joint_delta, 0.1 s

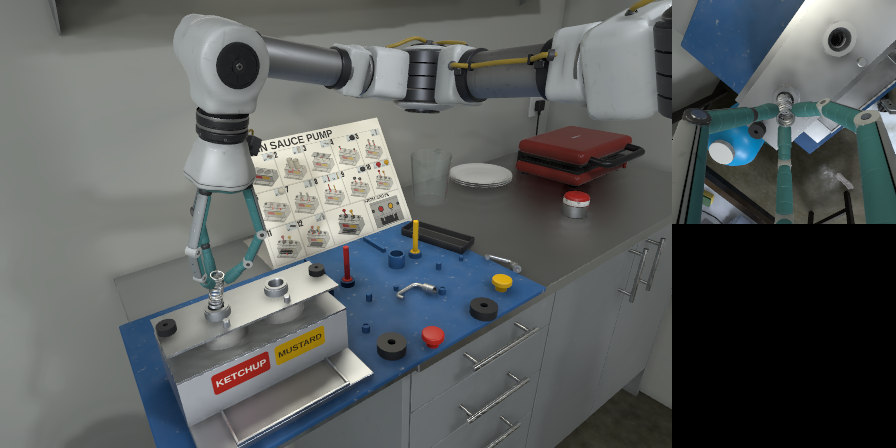R joints 72 61 -62 99 -107 95 82, 559 -317 207, 22 -5 -97, -64 74 -19, 16, tips 0 -13 199, 13 8 199, -13 8 199. Torso joints 497. Base. Camera 381 203 525, 1 -90 -43, -100 2 -6

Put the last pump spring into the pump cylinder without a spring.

R498504501509502501506485t500509497i484491493m516494494 B500500500
